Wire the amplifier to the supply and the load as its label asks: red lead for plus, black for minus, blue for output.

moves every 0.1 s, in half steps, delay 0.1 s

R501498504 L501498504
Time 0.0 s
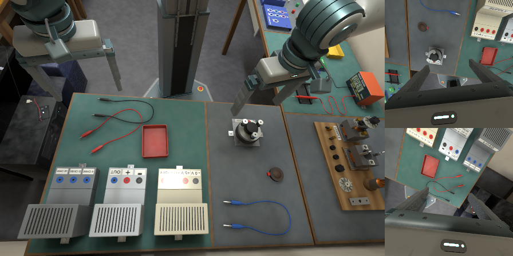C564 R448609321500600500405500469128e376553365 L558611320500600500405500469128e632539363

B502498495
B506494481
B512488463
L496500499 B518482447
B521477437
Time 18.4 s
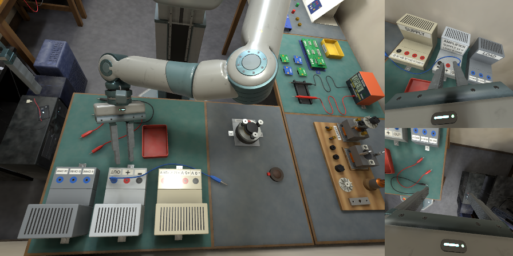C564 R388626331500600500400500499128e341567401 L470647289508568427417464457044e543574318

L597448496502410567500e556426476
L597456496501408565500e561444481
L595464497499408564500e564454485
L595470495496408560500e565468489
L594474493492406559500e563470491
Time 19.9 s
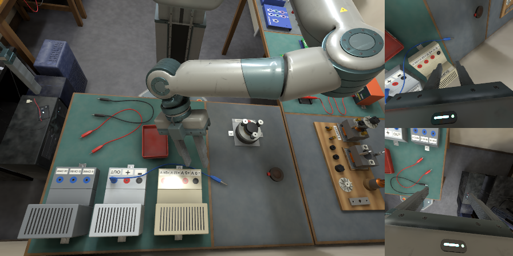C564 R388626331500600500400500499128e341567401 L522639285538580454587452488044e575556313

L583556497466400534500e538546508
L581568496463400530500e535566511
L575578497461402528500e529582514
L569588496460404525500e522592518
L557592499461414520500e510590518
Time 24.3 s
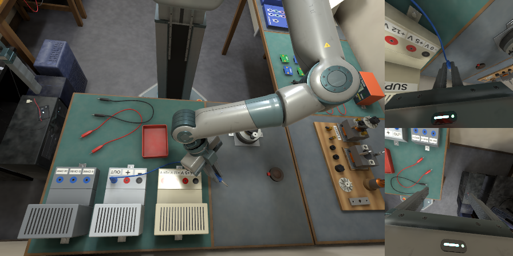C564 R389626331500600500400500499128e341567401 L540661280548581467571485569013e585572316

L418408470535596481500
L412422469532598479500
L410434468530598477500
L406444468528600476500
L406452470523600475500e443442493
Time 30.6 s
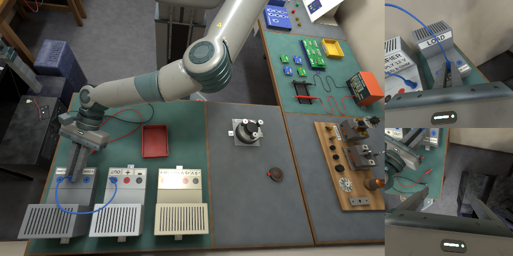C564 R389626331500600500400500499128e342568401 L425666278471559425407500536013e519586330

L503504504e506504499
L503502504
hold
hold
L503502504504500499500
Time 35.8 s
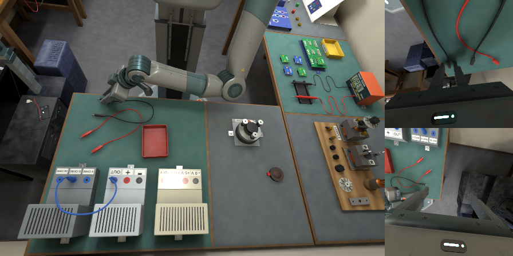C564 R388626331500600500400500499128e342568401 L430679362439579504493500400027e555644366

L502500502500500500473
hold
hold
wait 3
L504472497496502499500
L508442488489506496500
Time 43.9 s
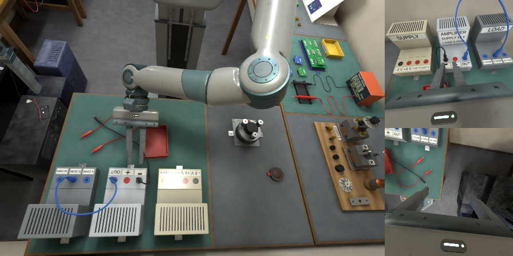C564 R388626331500600500400500499128e341568401 L470657295496573432401488493024e550579317

L404478608587472554500
L404486601590468549500
L406492599591466547500
L406502599592466542500e494584532
L406510599594466538500e484594540
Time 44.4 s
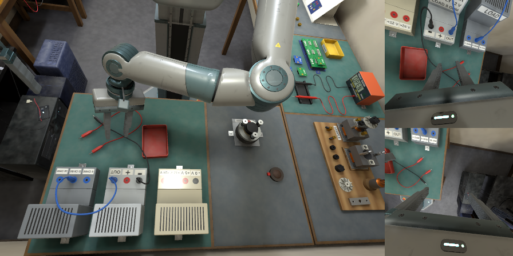C564 R388626331500600500400500499128e342568401 L454654313479594474412471464045e552586319

L410524596592468532500e471602549
L413538591589470525500
L424554579579474518500
L436564566566480515500
L455564550547486511500
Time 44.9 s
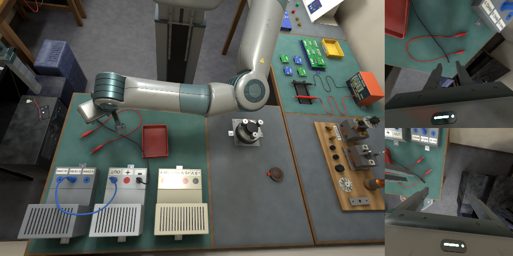C564 R388626331500600500400500499128e341568401 L435661332459587529429490430045e545607330

L471556537530490506500
L484538522515494503500
hold
hold
hold
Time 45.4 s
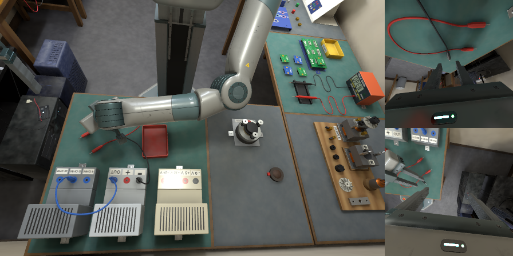C564 R388626331500600500400500499128e342568401 L430670338454579541433500425045e542614335

hold
L498520502500496500483
L496540503500492500500
L496550503500492500500
L498544502
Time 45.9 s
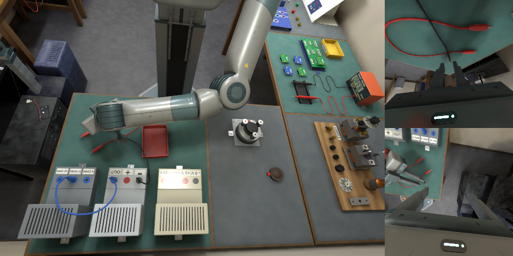C564 R388626331500600500400500499128e342568401 L429675338453579540436501424028e542616337

L500532500
L500520502
hold
L502504502
hold
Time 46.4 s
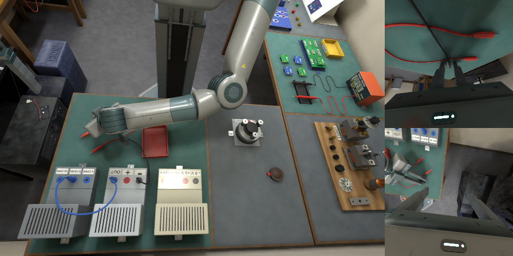C564 R389626331500600500400500499128e342568401 L429679338453579539436500423027e541617338

L502502502500498500473
hold
hold
L502502502500500500500
hold
hold
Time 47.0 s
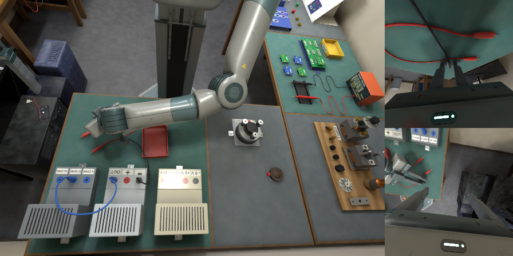C564 R389626331500600500400500499128e342568401 L429679338452579539437500422014e541618338

hold
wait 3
L506472501496502499500
L515442495491502498500
L540406477477508497500
L571390459462512494500
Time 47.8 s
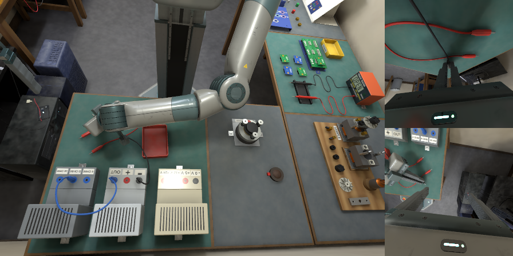C564 R388626331500600500400500499128e342568401 L430673337453581536436497423011e544615335

L608394437445518491500e586418431
L633408422434524485500e598410433
L653428409422528479500
L661444401417532474500
L669458398412534469500
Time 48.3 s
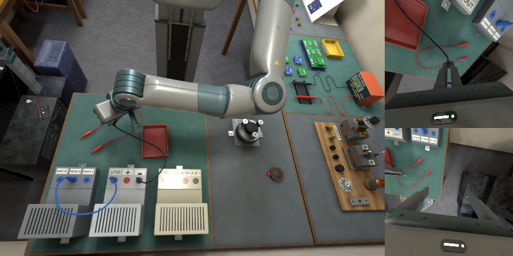C564 R389626331500600500400500499128e342568401 L451657324463593508426475438011e559601325

L672468395411536463500
L676478394412534457500
L676486394413534453500
L676490394416530450500
L674494395422528449500
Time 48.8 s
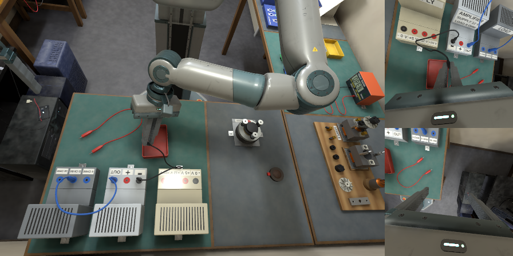C564 R389626331500600500400500499128e341568401 L488652301485587454406472479011e581581318

L667498400431522451500
L657502409442518455500
L633510422456514464500
L609518437466510472500e531462500
L581528455478506482500e496444489
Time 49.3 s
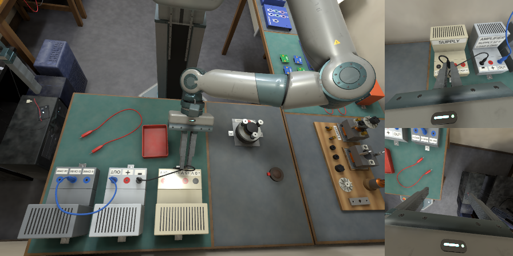C564 R389626331500600500400500499128e341568401 L515653285498567426400494497011e592576319

L555534470e465434481
L531530483e466454484
L519518492500498498500e478472490
hold
hold
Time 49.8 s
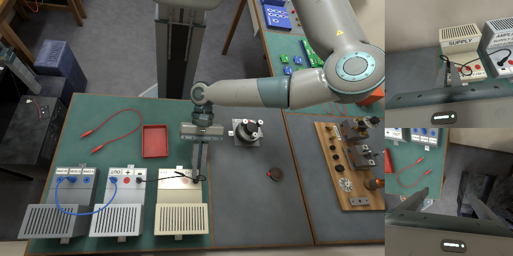C564 R388626331500600500400500499128e341567401 L524659279501562421400500499011e590567316

hold
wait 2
L500498502
hold
L500504502
L500512502e483496495
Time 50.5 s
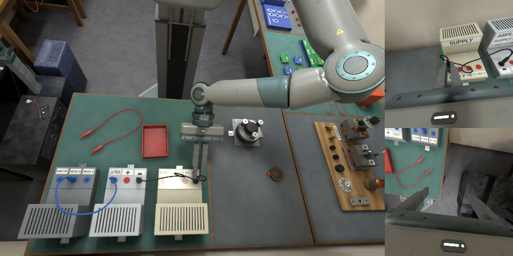C564 R388626331500600500400500499128e341567401 L524659279501562421400500499011e589566316

L500516500e476496495
L500516500e472492493
L500514502e481496496
L500510502e481494496
L503510504e487496497
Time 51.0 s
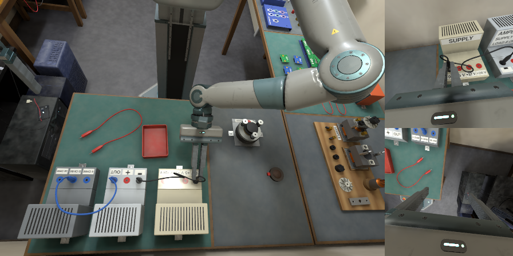C564 R388626331500600500400500499128e341567401 L523662279501562421400500499011e586566315

L502510502e487496497
L502510502e485498497
L502510502e483498497
L501510504e485496497
Le491496498
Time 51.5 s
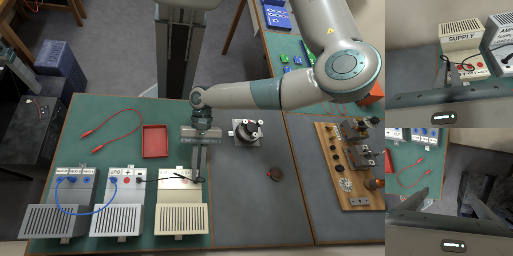C564 R389626331500600500400500499128e341567401 L524664279501561421400500498011e583565315

hold
hold
hold
L501514504e489500498
L501524504e475500497
L501534504e469502496
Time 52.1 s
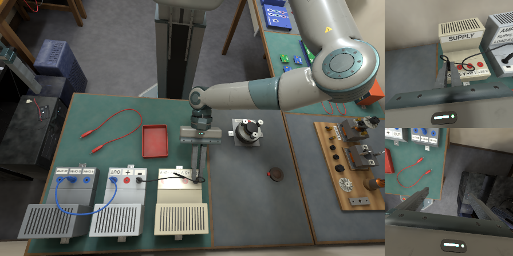C564 R389626331500600500400500499128e341568401 L524664279501561421400500498011e582564314

L501534504e462498495
L500534502e475502497
L500526502e485504499
L501516504e506504501
L501508504e515508503
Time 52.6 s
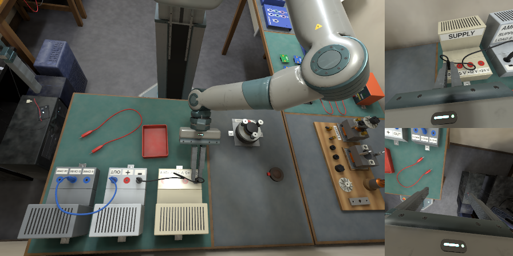C564 R388626331500600500400500499128e342568401 L524666279502559419400500498011e576564314

L501504504e519504502
L501502504e519504502
Le511504502
hold
hold
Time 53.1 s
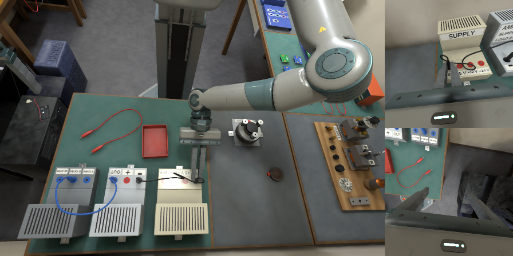C564 R389626331500600500400500499128e341568401 L524666279501561421400500498011e579564314

hold
hold
L501498504
L501496504
hold
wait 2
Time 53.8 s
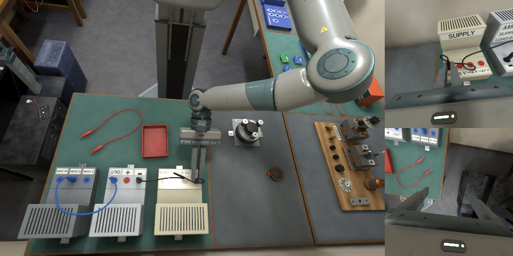C564 R388626331500600500400500499128e341567401 L524666279501562421400500498011e579564314

L501496504500500500513
hold
hold
hold
L500492512
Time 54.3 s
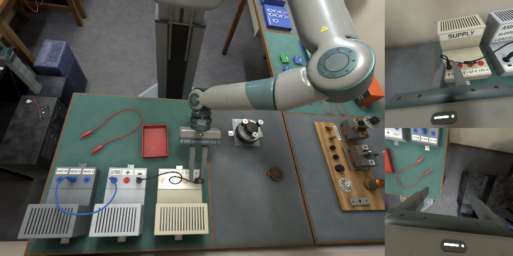C564 R388626331500600500400500499128e341567401 L524666279501562421400500498024e579564314

L501478533
L483462559502496510500
L455448581508486527500
L420446588512474547500
L384454581516462566500
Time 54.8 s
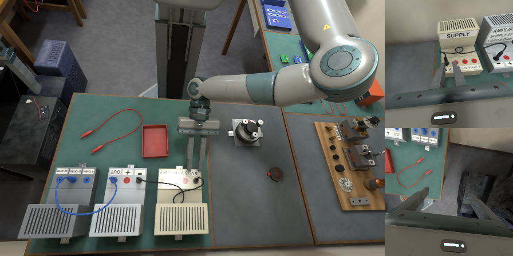C564 R389626331500600500400500499128e341567401 L518659290499564423401489493024e579563314

L365468569520454578521
L356478556523448583500
L359484549527446582500
L365488546529444582500
L370492543531442581500
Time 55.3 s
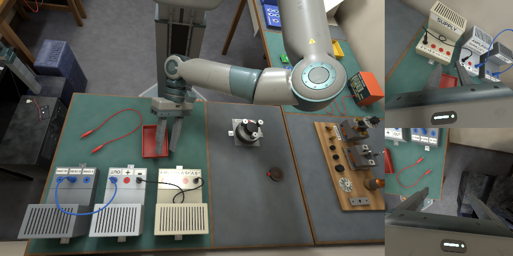C564 R388626331500600500400500499128e341568401 L494655300489571431423450461045e575576316

L374494542533442581500
L374496542536440578500e456600536
L375498540538440576500
L374500540540440574500
L372504543543438571500
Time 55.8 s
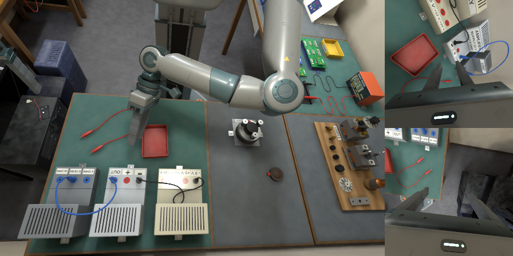C564 R388626331500600500400500499128e341568401 L468654308476577442479437425045e567596322

L370510543545438570500
L366518544547436568500
L366528544548438564500e417586572
L366540544547442560500e415562562
L377548539543448552500e423536544
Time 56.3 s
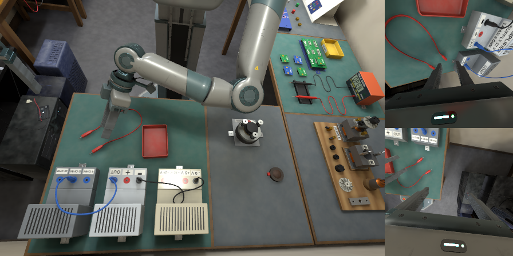C564 R388626331500600500400500499128e342568401 L440659317461580454542472414045e549618337

L395556536537456541500e435530542
L418554529529468531500
L441550522519480521500
L464538515511490512500
L482524510
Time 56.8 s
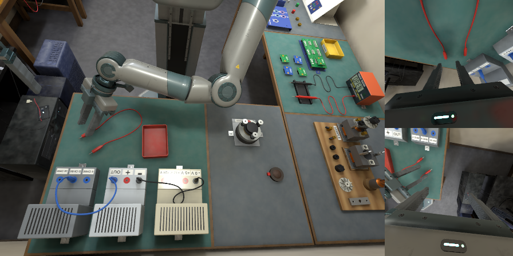C564 R388626331500600500400500499128e342568401 L423669322454579460564499423045e539624345

L493510506501498504500
hold
hold
hold
L500516498500500500483
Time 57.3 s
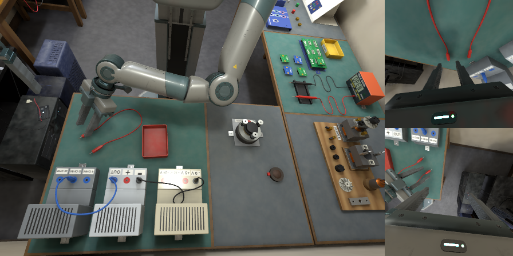C564 R388626331500600500400500499128e342568401 L422671322453579460565500424045e539625346

L497536496
L497546496
L500542498
L500530500
L502520502
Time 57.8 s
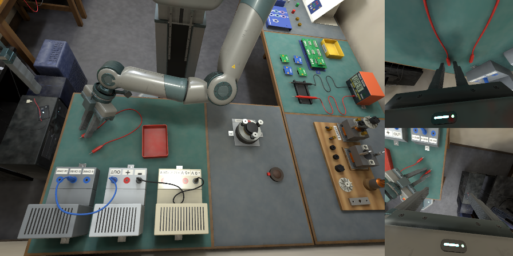C564 R388626331500600500400500499128e342568401 L422678321453579460565500424028e538627348

hold
hold
L502500502
L502498502500500500473
hold
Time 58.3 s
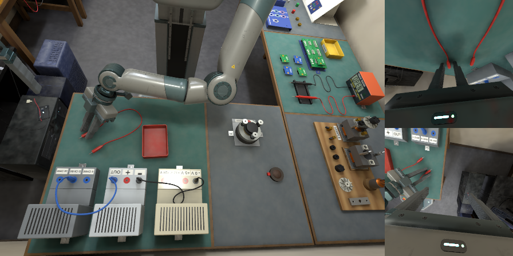C564 R388626331500600500400500499128e342568401 L421679322453579460565500424028e538628349

hold
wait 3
L506470499495504497500
L515438495490510492500
L540402484475526477500
L568386472461542461500
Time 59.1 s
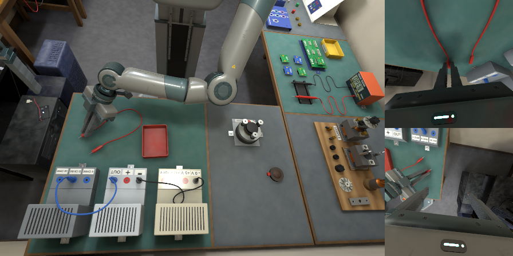C564 R388626331500600500400500499128e342568401 L423675321454579460563497422011e539624345

L596392460450556447500
L615410454446564438500
L625432452447566431500e552364404
L629448453448568427500e548362415
L628462459450566425500e542364428
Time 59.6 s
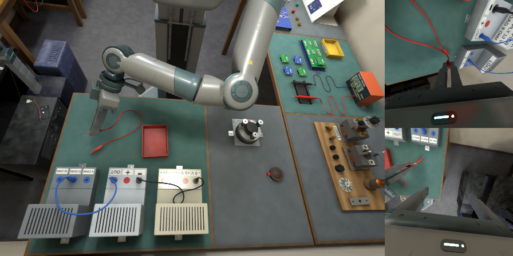C564 R389626331500600500400500499128e342568401 L439658314463578450527458414011e546606329

L629472461451566422500
L629480463455566419500
L629486461456566417500
L630490457460564414500
L629494451464562414500
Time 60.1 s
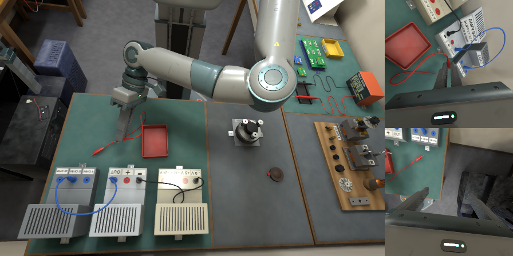C564 R388626331500600500400500499128e341567401 L463652306478575438462435435011e554581317

L629496443465560411500
L627498433469558410500
L627500421471554410500
L621502414476550413500
L611510414480542424500
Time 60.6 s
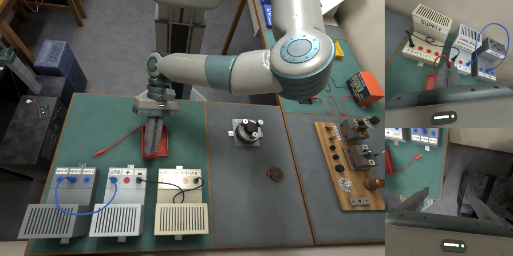C564 R388626331500600500400500499128e341567401 L490652293493567426408468479011e557556313

L596518421486532440500
L571530440490520461500e516498499
L549536459e528528498
L526528478498504492500e528536498
L513516491e522528499
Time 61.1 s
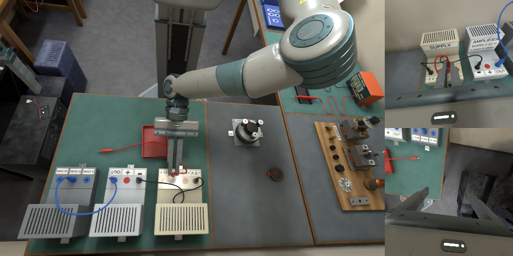C564 R388626331500600500400500499128e341568401 L504656280501562421400499498011e559553313

Le508516500
hold
hold
hold
hold
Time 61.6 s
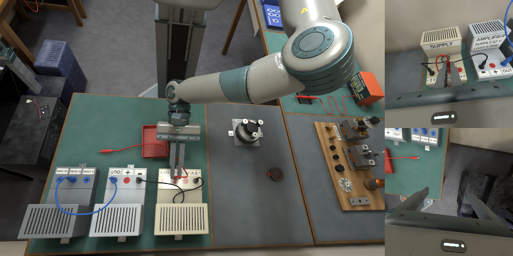C564 R388626331500600500400500499128e341568401 L506658279501561421400500499011e561556313

hold
hold
hold
hold
hold
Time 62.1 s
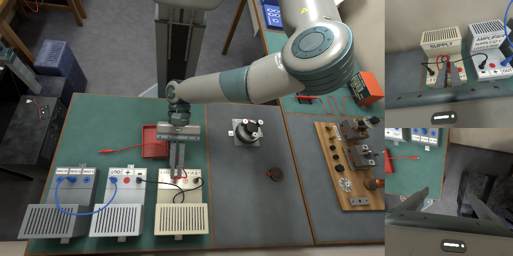C564 R389626331500600500400500499128e341568401 L506658279501562421400500499011e561556313

hold
hold
hold
L502504502
L502512502
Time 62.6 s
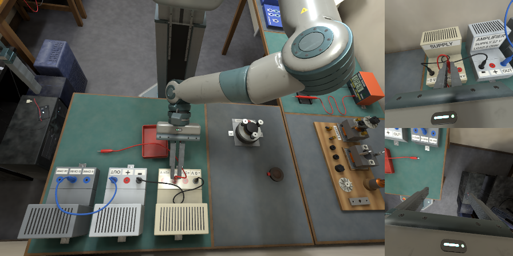C564 R388626331500600500400500499128e341568401 L506658279501562421400500499011e561556313

L503518504
L503518504
L503514504
L502510502
L502508502
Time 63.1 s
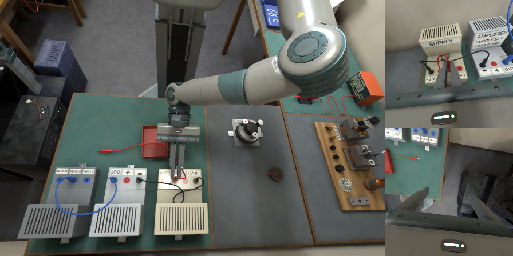C564 R388626331500600500400500499128e341568401 L506662279501562421400500499011e561559313

L502508502
L502510502
L500510502
hold
hold
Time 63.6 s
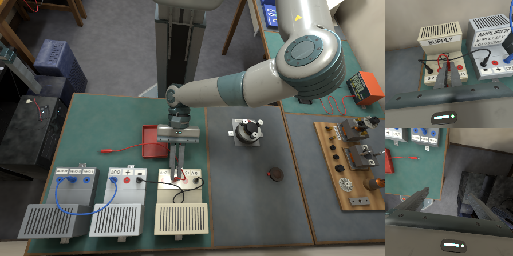C564 R388626331500600500400500499128e341568401 L506663279501561421400500499011e561561313

hold
L503512504
L503522504
L503530504
L503532504
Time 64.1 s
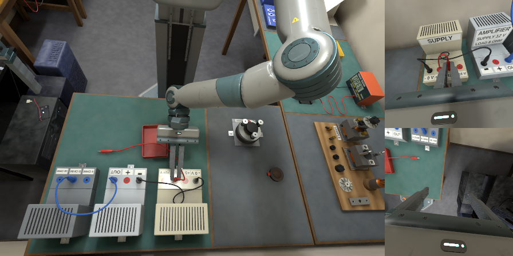C564 R389626331500600500400500499128e341568401 L506665279501560420400500498011e560563313

L502530502
hold
L503516504
L503508504
L503504504
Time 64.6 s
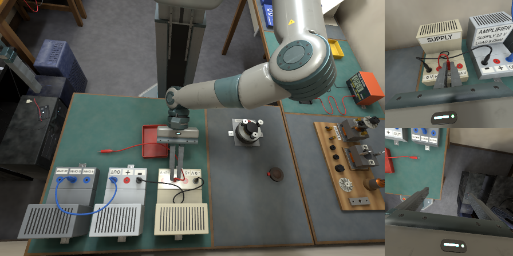C564 R388626331500600500400500499128e342568401 L506666279501559419400500498011e560564313

L503502504
L503500504
hold
hold
L503498504
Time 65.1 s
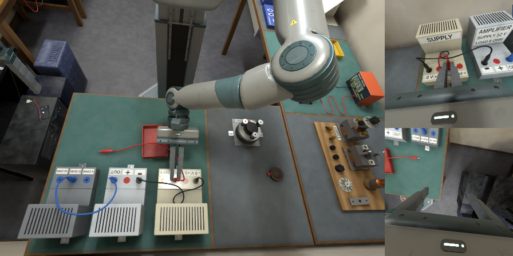C564 R388626331500600500400500499128e342568401 L506666279501561421400500499011e560563313

L503494504
hold
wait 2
L503498504
hold
hold
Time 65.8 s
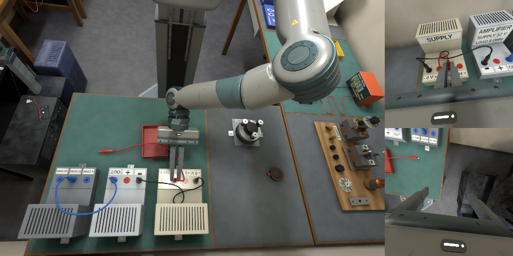C564 R388626331500600500400500499128e341567401 L506666279501562421400500499011e561563313

hold
L503498504500500500513
hold
hold
hold
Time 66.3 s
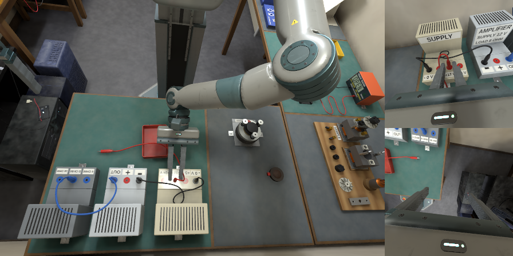C564 R389626331500600500400500499128e341568401 L506666279501561421400500499024e561563313

L500496502
L500484518
L499468543
L479450568510492518500
L454440583521482541500
L424444577533470563500
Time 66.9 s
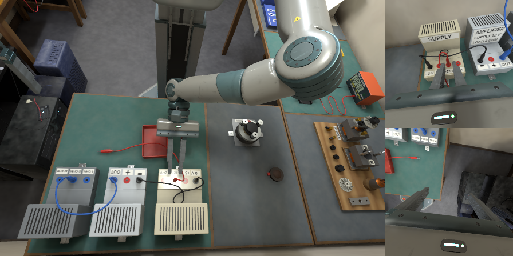C564 R388626331500600500400500499128e341568401 L504661285500563422400496497024e561561313

L403458563540462575521
L393472544547456582500
L390482533551452581500
L393488528555450579500e545560509
L395492528558450576500e535568513
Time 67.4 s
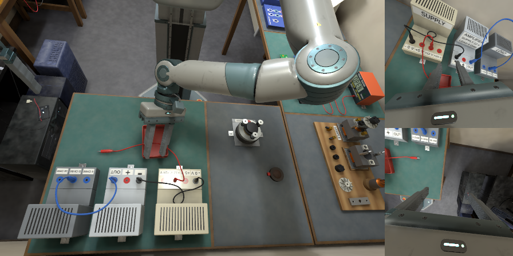C564 R388626331500600500400500499128e341568401 L485655296483579441418455464045e570565313

L397496527562448573500e526572515
L397500527565446570500e521586520
L395508528571446565500e507592523
L395516526574446560500e495598527
L397528525574448554500e482600530
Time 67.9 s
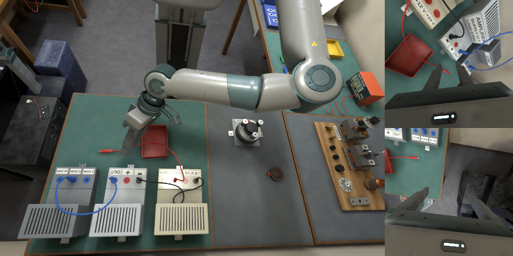C564 R389626331500600500400500499128e341568401 L463655302458586470468455417045e575583317

L401538524571450549500e472602534
L413552524565454540500e469598537
L427560521558460533500
L444562518544472524500
L462558512530482516500
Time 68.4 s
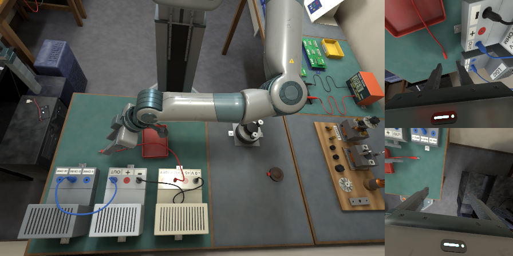C564 R388626331500600500400500499128e341568401 L446665305442581492504492400045e569601324

L475540509517490511500
hold
hold
hold
hold
